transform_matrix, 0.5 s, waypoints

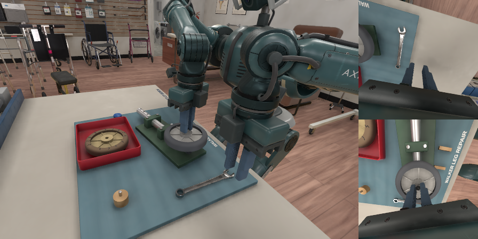R 410 154 109, 0 0 -100, -93 -37 0, 12. L 418 357 135, 0 0 -100, 0 100 0, 22. Base. Camera 649 541 382, -42 -76 -48, -89 46 5
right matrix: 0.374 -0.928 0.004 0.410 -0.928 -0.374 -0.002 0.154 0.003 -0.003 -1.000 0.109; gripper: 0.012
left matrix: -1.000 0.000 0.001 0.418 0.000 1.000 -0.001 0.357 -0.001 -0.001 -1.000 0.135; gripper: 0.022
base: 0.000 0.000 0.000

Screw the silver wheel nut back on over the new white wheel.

right matrix: 0.265 -0.964 0.003 0.410 -0.964 -0.265 -0.002 0.154 0.003 -0.002 -1.000 0.108; gripper: 0.000
left matrix: -1.000 0.000 0.001 0.418 0.000 1.000 -0.001 0.357 -0.001 -0.001 -1.000 0.134
